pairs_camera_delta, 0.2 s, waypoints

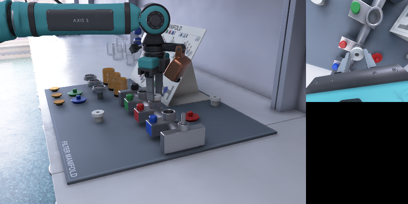R 6 -23 895, 2 94 35, 49 -31 81, 39. Base. Camera 391, -2 -94 -35

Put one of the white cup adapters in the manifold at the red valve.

position x=+0 y=+7 z=+2 rotation rx=-0.1 ry=+0.1 rz=-0.1 grip=-9 | base forward=+0 left=+0 turn_left=+0.0
